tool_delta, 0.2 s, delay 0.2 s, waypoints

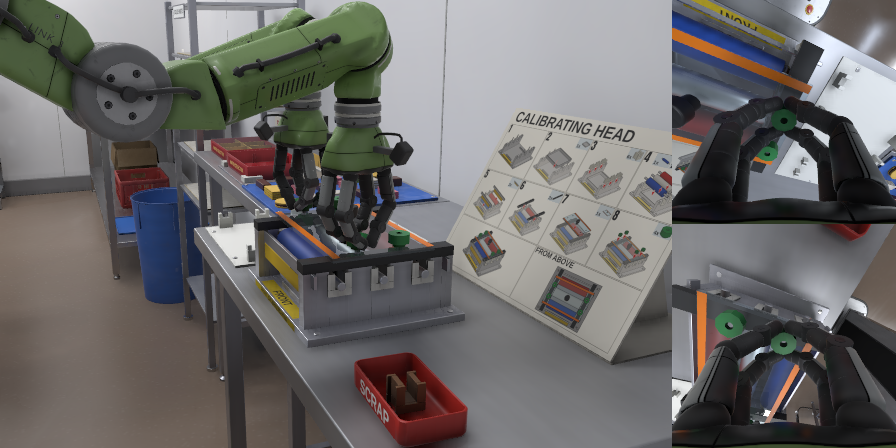R 27 263 877, 0 100 0, -74 0 -68, 1, tips 19 -8 145, 18 8 145, -18 7 145, -18 -7 145. L -53 264 1082, 0 100 0, -67 0 74, 0, tips 19 7 145, 18 -9 145, -18 -7 145, -18 8 144. Base. Camera 381, 0 27 96, 100 0 0

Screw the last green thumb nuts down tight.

R500500500500500606499t499505498i500491496m500493497r500507497 L500500500500500605499t499493497i500510495m500508496r500490496 B500500500
